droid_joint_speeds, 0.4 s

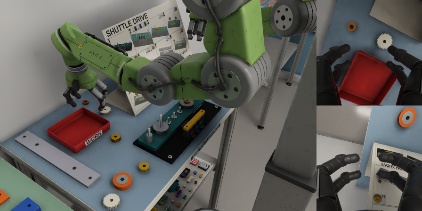R joints 29 -27 78 62 59 -146 -76, 408 -380 1011, 1 0 -100, -26 96 -1, 32, tips 18 -24 131, 18 24 131, -18 24 131, -18 -24 131. L joints 0 -18 72 44 50 -113 62, 518 138 942, 10 -22 -97, -91 -41 0, 70, tips 18 42 144, 18 -44 146, -18 -46 147, -18 45 146. Torso joints 822. Base. Camera -126 681 1530, 45 -67 -59, -82 -57 2

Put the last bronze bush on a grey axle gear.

[0.00, 0.00, 0.00, 0.00, 0.00, 0.00, 0.00, 0.75, 0.000, 0.000, 0.000, 0.000, 0.000, 0.000, 0.000, 0.000, 0.000, 0.000, 0.000, 0.000, -0.13, 0.32, -0.13, -0.24, -0.17, 0.00, 0.22, 0.55, 0.000, -0.009, -0.010, 0.000, 0.016, -0.022, 0.000, 0.017, -0.022, 0.000, -0.015, -0.022, 0.000, 0.000, 0.000, 0.000]
